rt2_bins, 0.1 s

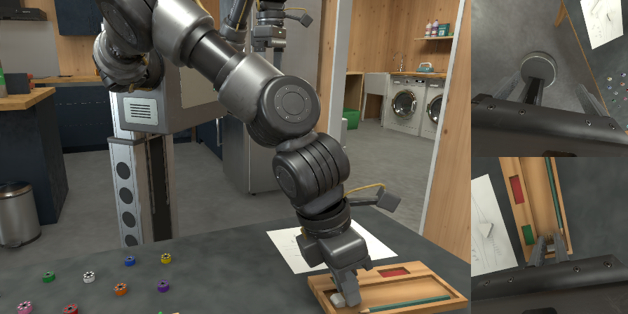R 641 -439 830, 28 21 -94, 60 -80 0, 18. L 380 -75 1108, 0 0 -100, 0 -100 0, 110. Camera 668 -874 1161, -41 86 -29, 90 43 -1

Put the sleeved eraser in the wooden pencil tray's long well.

0 128 128 128 128 128 128 180 128 128 128 128 128 128 0
